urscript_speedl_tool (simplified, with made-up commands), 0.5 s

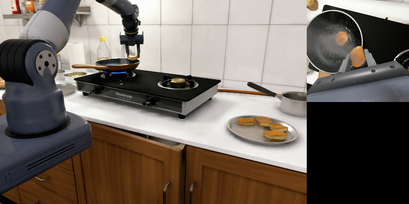R -103 168 1223, 1 92 40, 100 0 -2, 41. Base. Camera 1242, 0 33 95, 100 1 0

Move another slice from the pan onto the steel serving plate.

speedl(in_tool([-0.192, 0.182, -0.052, -0.16, -0.01, 0.39]), a=5)
rq_move(162)
set_base([0.000, 0.000, 0.000])
